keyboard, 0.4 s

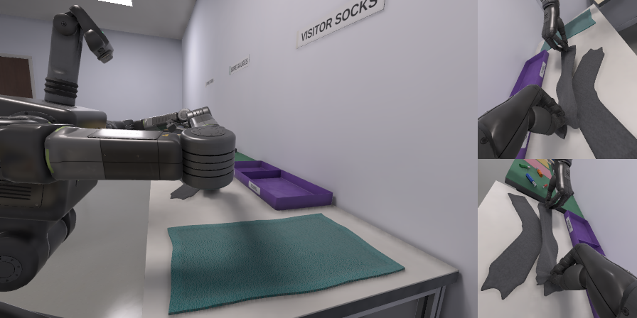R -108 207 812, 1 100 3, 19 -3 98, 0, tips 14 39 126, 20 50 125, 5 50 126, -13 47 122, -28 49 109. L -187 207 1064, 2 100 -2, -70 3 71, 0, tips 15 -37 125, 21 -50 126, 4 -48 126, -12 -47 122, -27 -49 109. Base. Camera 1109, 1 18 98, 100 -4 0

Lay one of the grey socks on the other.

R> a56 f28 w12 q2 thumb 0 -4 2 index 0 4 1 middle 0 2 1 ring -1 2 0 little -1 2 0 L> a65 f27 w12 q2 thumb 0 3 2 index 0 -3 1 middle 0 -2 1 ring -1 -2 1 little -1 -2 0
